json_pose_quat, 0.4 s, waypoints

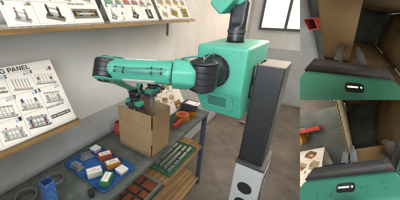R 530 -25 1051, -1 0 -100, -3 100 0, 3. L 569 106 1001, 5 1 -100, -100 -2 -5, 35. Base. Camera -259 976 1619, 58 -72 -39, -78 -63 1
{"right": {"position": [0.530, -0.025, 1.051], "rotation": [0.004, 0.013, -1.000, -0.002], "gripper": 0.003}, "left": {"position": [0.569, 0.106, 1.001], "rotation": [0.022, -0.713, 0.701, -0.016], "gripper": 0.035}, "base": [0.000, 0.000, 0.000]}

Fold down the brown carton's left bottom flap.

{"right": {"position": [0.531, -0.025, 1.050], "rotation": [0.001, 0.009, -1.000, -0.003], "gripper": 0.000}, "left": {"position": [0.569, 0.106, 0.997], "rotation": [0.003, -0.713, 0.701, 0.003]}}
